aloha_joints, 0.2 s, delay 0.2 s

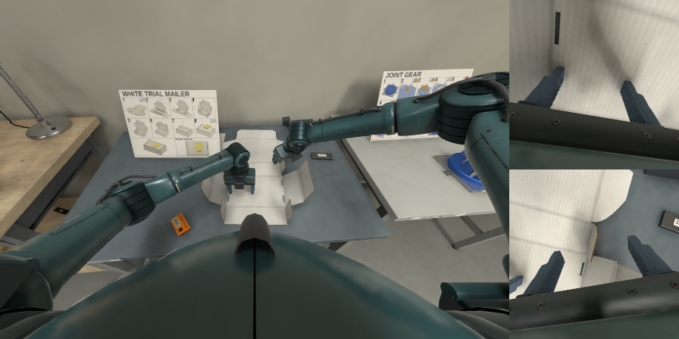R joints 94 24 -124 88 61 -48 55, 578 -123 123, 49 1 -87, 41 -89 22, 89. L joints 51 13 -71 69 52 -84 51, 485 54 15, 0 0 -100, -2 -100 0, 79. Torso joints 477. Base. Head 0 50. Camera 104 1 601, 65 0 -76, 0 -100 0
[0.890, 0.221, -1.239, 1.212, 0.899, -1.473, 0.896, 0.72, 1.643, 0.417, -2.166, 1.540, 1.068, -0.842, 0.964, 0.81, 0.477, 0.000, 0.000, 0.000, 0.000, 0.872]

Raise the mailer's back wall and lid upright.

[0.884, 0.199, -1.259, 1.168, 0.882, -1.464, 0.895, 0.73, 1.642, 0.396, -2.133, 1.400, 1.387, -0.851, 0.387, 0.91, 0.477, 0.000, 0.000, 0.000, 0.001, 0.871]
